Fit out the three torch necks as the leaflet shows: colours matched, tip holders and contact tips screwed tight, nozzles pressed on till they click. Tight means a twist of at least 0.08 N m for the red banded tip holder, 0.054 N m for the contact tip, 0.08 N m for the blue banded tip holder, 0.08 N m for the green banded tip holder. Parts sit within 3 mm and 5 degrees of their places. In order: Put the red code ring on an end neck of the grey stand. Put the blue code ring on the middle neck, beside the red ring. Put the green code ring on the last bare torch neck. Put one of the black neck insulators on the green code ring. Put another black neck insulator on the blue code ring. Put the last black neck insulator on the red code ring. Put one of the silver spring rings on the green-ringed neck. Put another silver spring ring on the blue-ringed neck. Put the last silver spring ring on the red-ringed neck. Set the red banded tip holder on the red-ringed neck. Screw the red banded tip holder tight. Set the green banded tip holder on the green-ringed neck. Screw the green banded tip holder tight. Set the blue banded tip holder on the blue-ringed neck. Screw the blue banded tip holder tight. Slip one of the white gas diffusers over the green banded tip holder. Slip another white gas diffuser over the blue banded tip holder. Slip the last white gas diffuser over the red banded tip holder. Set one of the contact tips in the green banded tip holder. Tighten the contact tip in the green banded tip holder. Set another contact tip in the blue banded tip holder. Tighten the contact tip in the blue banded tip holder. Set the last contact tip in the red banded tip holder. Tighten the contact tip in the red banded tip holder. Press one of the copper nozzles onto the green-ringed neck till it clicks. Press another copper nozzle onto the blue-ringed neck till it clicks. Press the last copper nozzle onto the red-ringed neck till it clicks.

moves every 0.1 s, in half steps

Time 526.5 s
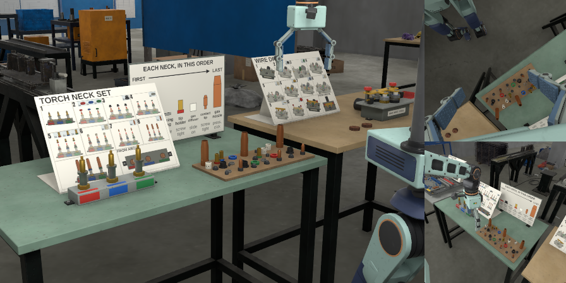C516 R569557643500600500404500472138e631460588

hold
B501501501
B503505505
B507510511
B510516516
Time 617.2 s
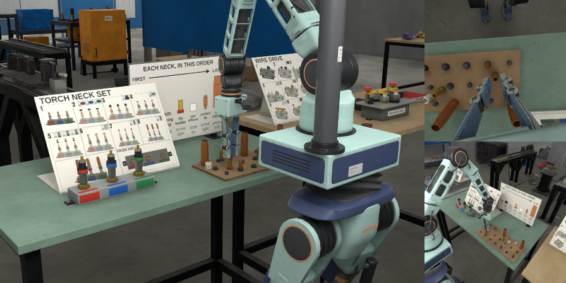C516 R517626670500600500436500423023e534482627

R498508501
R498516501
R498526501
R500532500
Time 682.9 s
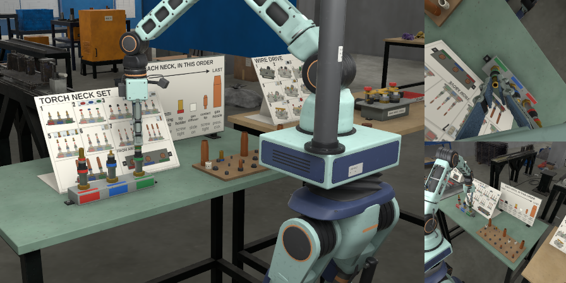C516 R448607637500600500511500401013e516487613

R496500499500608500500
R496500499500610500500
R498500499500604500500
R499498498500566500500
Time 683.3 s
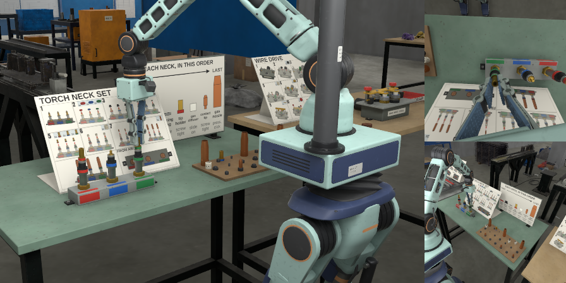C516 R448607637500600500437500422013e513487607

hold
hold
hold
R499498496500502500510
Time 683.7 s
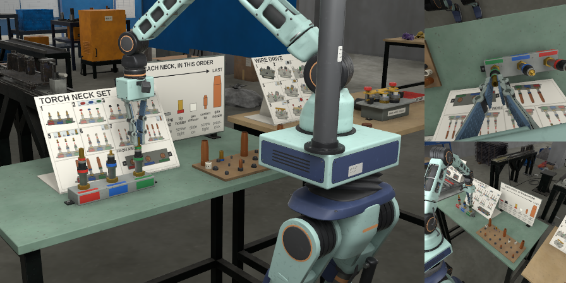C516 R448607637500600500430500429013e513487606

hold
hold
hold
R501492502
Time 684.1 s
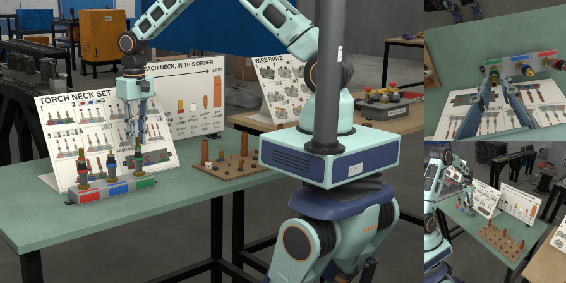C516 R447606637500600500429500429023e512487606

R501476502
R506460505500492500500
R514448511500480500500
R531452528500466500500
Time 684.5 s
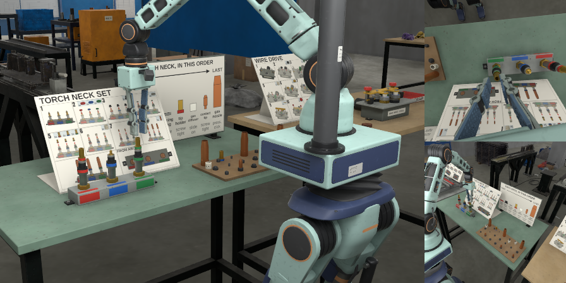C516 R449597639500600500437500422023e516484606

R555466551500452500500
R577488569500442500500
R586504579500436500500
R588518578499432498500
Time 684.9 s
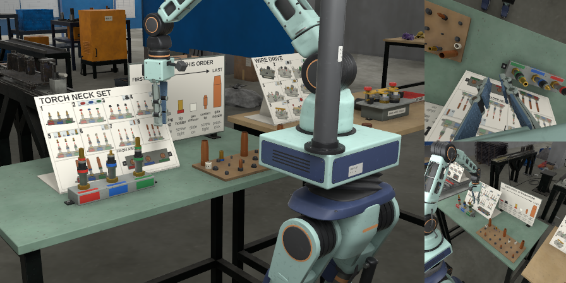C516 R466595654499600500477500403023e527478613

R588526580499430498500
R589534582500430500500
R588538578500432500500
R585544575499432498500
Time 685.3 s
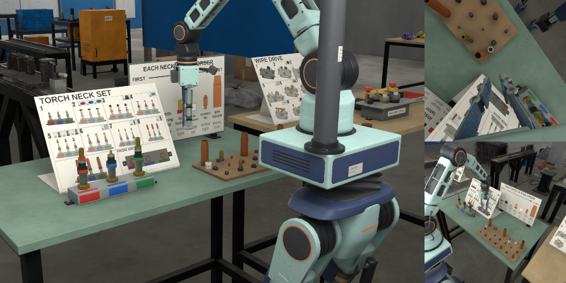C516 R485603671499600500529500404023e537479625

R583548576502432499500
R582554574500432500500
R581556570500432500500
R574562566502440499500
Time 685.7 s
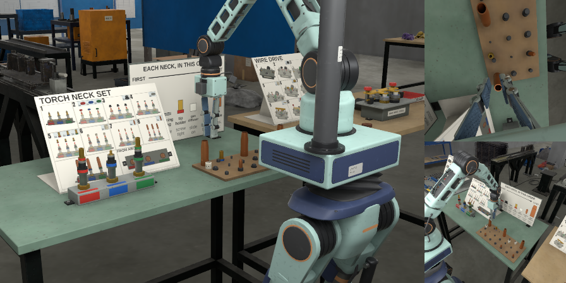C516 R503615686500600499572500430023e546485639

R557566552502456499500
R537556535502474499500
R520538519
R508520506
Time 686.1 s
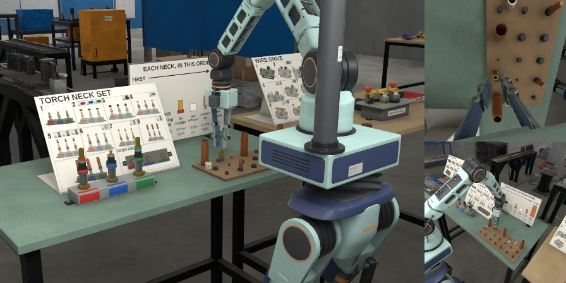C516 R509625693500600500582500443023e550492648

R502510501
hold
R500500500
hold
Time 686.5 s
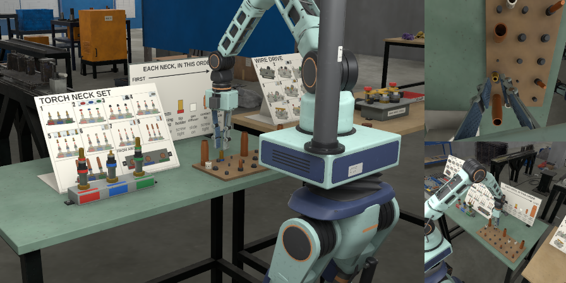C516 R510626693500600500582500443023e549493648

hold
hold
R500508500
R500516500
R498526501
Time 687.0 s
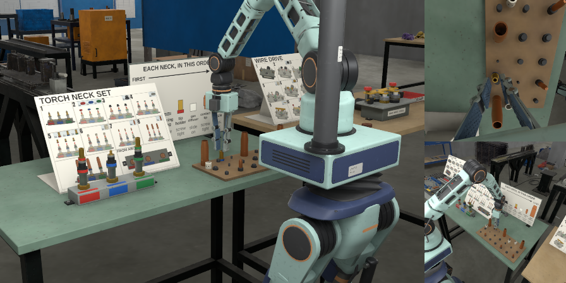C516 R510628693500600500582500443023e549494649

R498532501
R500526500
R500514500
R500506500
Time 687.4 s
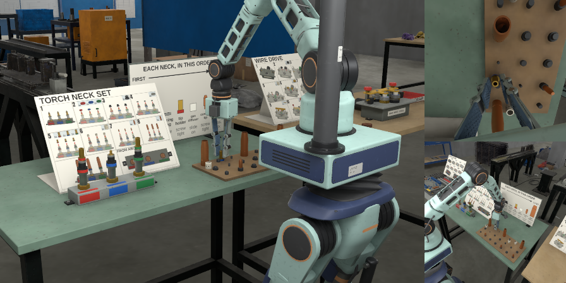C516 R510633693500600500582500443023e548497651

R500504500
hold
hold
R500500500500500500477
hold
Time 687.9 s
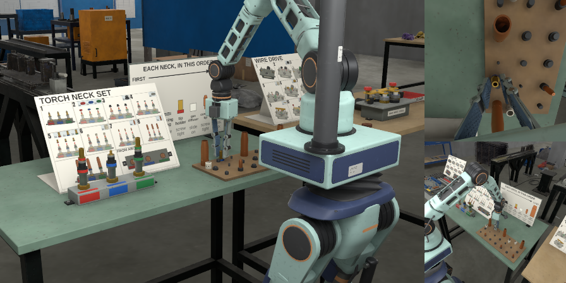C516 R510634693500600500582500443023e547497651

hold
hold
hold
hold
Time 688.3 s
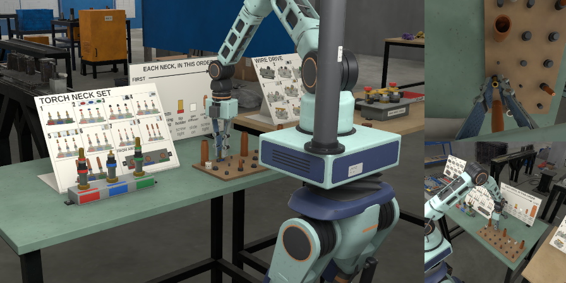C516 R510634693500600500582500443013e547497651

hold
hold
R500486500
R499470498
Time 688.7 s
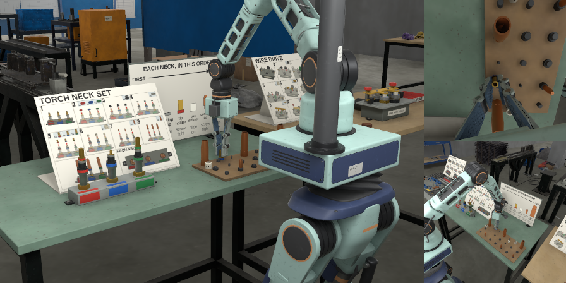C516 R510632693500600500582500443013e548497651

R494448495500496500500e506468477
R486430488498492501500e507458469
R466414468498488501500
R444406452500486500500
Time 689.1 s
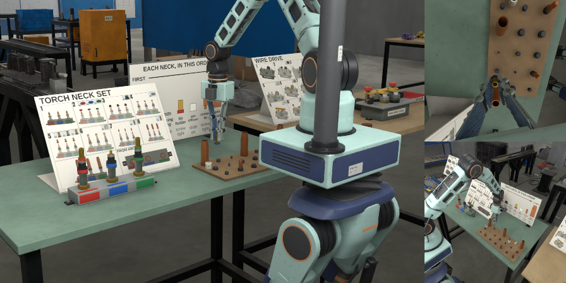C516 R504615688499600500586501449013e549488644

R427414436499486498500
R416430427498486499500
R410446422498486501500
R405452418500486500500
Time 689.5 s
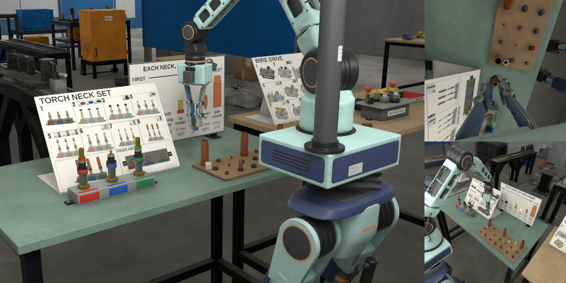C516 R486601672500600500591501458013e545480633

R404462416500486500500
R402470414498486501500
R401478413498486501500
R401484413500486500500
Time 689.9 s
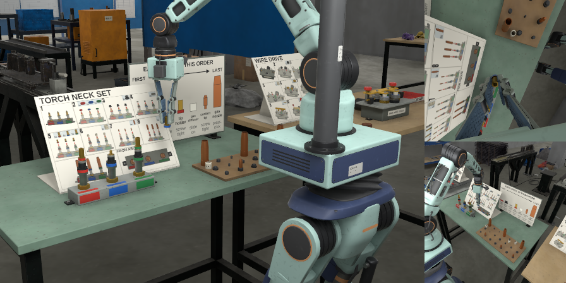C516 R465595654500600500595500468013e536480626

R399490413500486500500
R399494413501486502500
R401504413501486502500
R406512415500486500500
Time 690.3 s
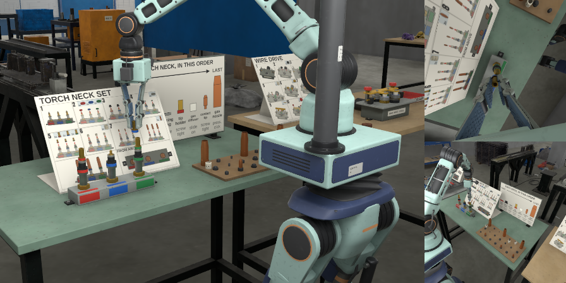C516 R443594635501600500598500478013e522485620

R415524425498488501500
R427534436499492502500
R455532461
R480524483
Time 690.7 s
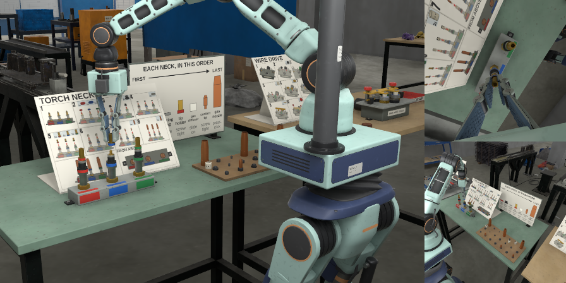C516 R430600623500600500599500483013e510495616

R495514497
R500508500
hold
R500500500
hold
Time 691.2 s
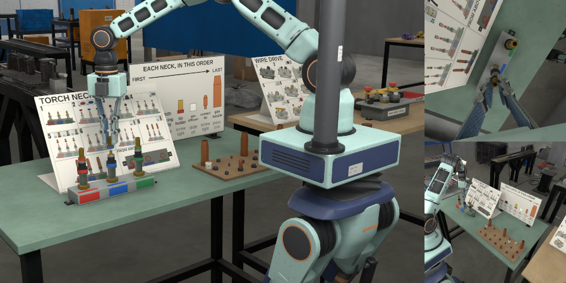C516 R430602623500600500599500483013e509496616

hold
hold
R500504500
R500508500500498500500
R500510500
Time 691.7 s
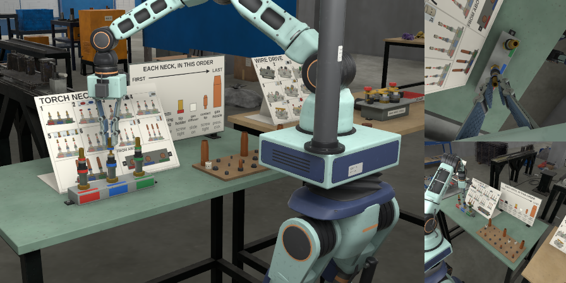C516 R430603623500600500599500484013e509496616

R500510500
R500510500
R500510500
R500508500
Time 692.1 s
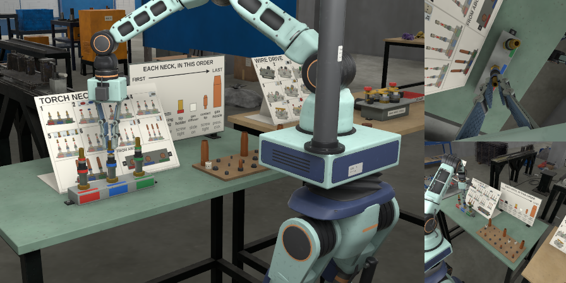C516 R430605623500600500599500484013e508497616

hold
R500502500
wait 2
R500502500500546500500
R500502500500592500500
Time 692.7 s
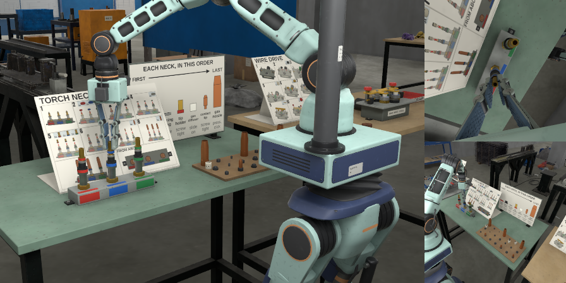C516 R430605623500600500596500471013e508497616

R499502498500610500500
R498502499500610500500
R498502499500608500500
R498500499500610500500
